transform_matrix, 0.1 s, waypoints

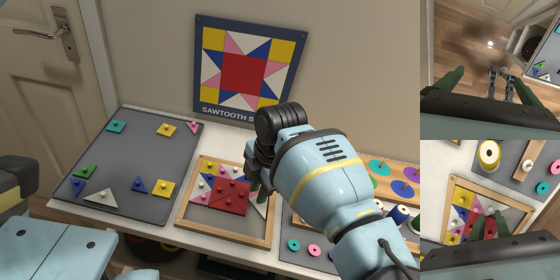R 419 -468 51, 0 0 -100, -87 -50 0, 23. L 421 223 241, 0 0 -100, 0 -100 0, 110. Camera 29 -382 579, 71 6 -70, 14 -99 6
right matrix: 0.496 -0.868 0.002 0.419 -0.868 -0.496 0.004 -0.468 -0.002 -0.004 -1.000 0.051; gripper: 0.023
left matrix: 1.000 0.002 0.000 0.421 0.002 -1.000 0.000 0.223 0.000 0.000 -1.000 0.241; gripper: 0.110

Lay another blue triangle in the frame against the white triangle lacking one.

right matrix: 0.489 -0.872 0.002 0.419 -0.872 -0.489 0.004 -0.384 -0.003 -0.004 -1.000 0.067
left matrix: 1.000 0.001 -0.001 0.421 0.001 -1.000 0.000 0.223 -0.001 0.000 -1.000 0.241
